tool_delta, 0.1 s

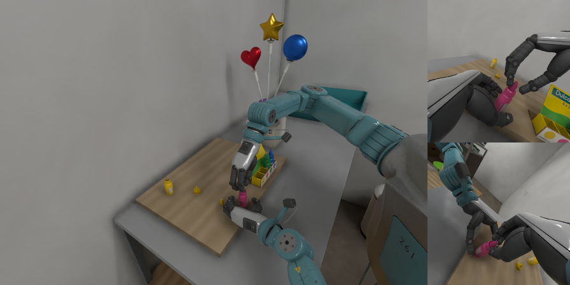R 57 451 494, -6 100 -5, -66 -8 -75, 16, tips 15 31 125, 24 63 125, 7 63 125. L 56 508 484, 7 33 94, 100 0 -8, 52, tips 15 -13 124, 21 -80 126, 4 -80 126. Base. Camera 555, -4 51 86, 100 7 0

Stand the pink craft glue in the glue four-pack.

R500501502505500500501t500500500i500500500m500500500 L500500500500500500499t500500500i500500500m500500500
